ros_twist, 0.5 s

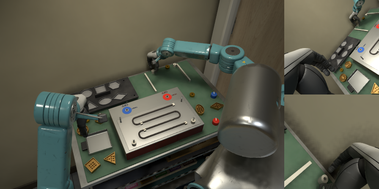R 754 -259 861, 0 0 -100, 99 -17 0, 18, tips 15 24 124, 16 69 126, 6 43 74. L 483 284 1141, 1 0 -100, -85 53 -1, 59, tips 15 -10 124, 21 -84 126, 4 -84 125. Base. Camera 65 411 1683, 52 -44 -73, -67 -74 -3

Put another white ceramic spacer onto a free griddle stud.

right_twist: {linear: {x: 0.000, y: 0.000, z: -0.028}, angular: {x: 0.00, y: 0.00, z: 0.00}}
right_gripper: {position: 0.005}
right_thumb: {thumb_x: -0.002, thumb_y: 0.009, thumb_z: 0.000}
right_index: {index_x: 0.000, index_y: -0.018, index_z: 0.000}
right_middle: {middle_x: 0.000, middle_y: 0.000, middle_z: 0.000}
left_twist: {linear: {x: 0.000, y: 0.000, z: 0.000}, angular: {x: 0.00, y: 0.00, z: 0.00}}
left_gripper: {position: 0.060}
left_thumb: {thumb_x: 0.000, thumb_y: 0.000, thumb_z: 0.000}
left_index: {index_x: 0.000, index_y: 0.000, index_z: 0.000}
left_middle: {middle_x: 0.000, middle_y: 0.000, middle_z: 0.000}
cmd_vel: {linear: {x: 0.000, y: 0.000}, angular: {z: 0.000}}
